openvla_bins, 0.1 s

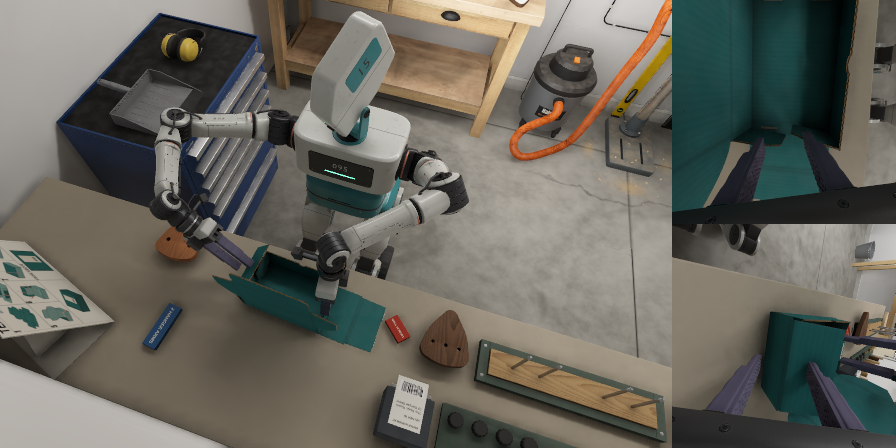R -264 112 1176, 66 62 42, 64 -17 -75, 65. L -23 207 1128, -6 59 81, 18 -79 59, 55. Base. Camera 1151, 3 -52 -85

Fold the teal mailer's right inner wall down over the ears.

137 130 125 131 121 134 130 128 128 128 128 128 128 111 128 128 128
